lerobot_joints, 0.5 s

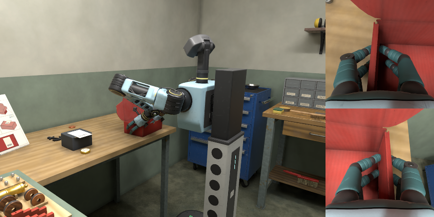R joints 94 36 -115 125 -149 81 5, 497 -112 28, 74 -8 -67, 7 -98 19, 2, tips 19 -3 128, 19 16 130, -19 11 129, -19 -7 123. L joints 107 23 -125 124 -137 78 32, 479 85 29, 71 11 -69, 14 -99 -2, 6, tips 19 4 129, 19 -18 130, -19 -19 131, -19 21 130. Torso joints 595. Base. Camera -563 1151 508, 59 -78 -22, -80 -60 2
{"right_j1.pos": 93.9, "right_j2.pos": 36.2, "right_j3.pos": -115.1, "right_j4.pos": 125.0, "right_j5.pos": -149.4, "right_j6.pos": 80.9, "right_j7.pos": 4.6, "right_grip.pos": 2, "right_thumb_x.pos": 19.2, "right_thumb_y.pos": -3.0, "right_thumb_z.pos": 128.3, "right_index_x.pos": 18.6, "right_index_y.pos": 15.6, "right_index_z.pos": 130.0, "right_middle_x.pos": -18.6, "right_middle_y.pos": 11.4, "right_middle_z.pos": 129.3, "right_ring_x.pos": -18.6, "right_ring_y.pos": -7.0, "right_ring_z.pos": 123.1, "left_j1.pos": 107.2, "left_j2.pos": 22.8, "left_j3.pos": -125.3, "left_j4.pos": 124.1, "left_j5.pos": -137.1, "left_j6.pos": 78.1, "left_j7.pos": 32.4, "left_grip.pos": 6, "left_thumb_x.pos": 18.7, "left_thumb_y.pos": 4.5, "left_thumb_z.pos": 129.4, "left_index_x.pos": 18.6, "left_index_y.pos": -18.2, "left_index_z.pos": 130.0, "left_middle_x.pos": -18.6, "left_middle_y.pos": -18.8, "left_middle_z.pos": 130.6, "left_ring_x.pos": -18.6, "left_ring_y.pos": 21.2, "left_ring_z.pos": 129.6, "t1.pos": 594.7, "forward.pos": 0.0, "left.pos": 0.0, "turn_left.pos": 0.0}

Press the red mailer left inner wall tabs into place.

{"right_j1.pos": 94.7, "right_j2.pos": 36.9, "right_j3.pos": -115.0, "right_j4.pos": 126.0, "right_j5.pos": -149.4, "right_j6.pos": 81.3, "right_j7.pos": 4.0, "right_grip.pos": 17, "right_thumb_x.pos": 19.2, "right_thumb_y.pos": -15.7, "right_thumb_z.pos": 128.8, "right_index_x.pos": 18.6, "right_index_y.pos": 24.3, "right_index_z.pos": 130.2, "right_middle_x.pos": -18.6, "right_middle_y.pos": 19.9, "right_middle_z.pos": 129.8, "right_ring_x.pos": -18.6, "right_ring_y.pos": -16.7, "right_ring_z.pos": 125.4, "left_j1.pos": 108.8, "left_j2.pos": 23.6, "left_j3.pos": -126.9, "left_j4.pos": 126.2, "left_j5.pos": -140.1, "left_j6.pos": 77.8, "left_j7.pos": 34.0, "left_grip.pos": 19, "left_thumb_x.pos": 18.7, "left_thumb_y.pos": 14.9, "left_thumb_z.pos": 129.7, "left_index_x.pos": 18.6, "left_index_y.pos": -25.2, "left_index_z.pos": 130.2, "left_middle_x.pos": -18.6, "left_middle_y.pos": -25.7, "left_middle_z.pos": 130.8, "left_ring_x.pos": -18.6, "left_ring_y.pos": 26.5, "left_ring_z.pos": 129.5, "t1.pos": 593.6, "forward.pos": 0.0, "left.pos": 0.1, "turn_left.pos": 0.0}
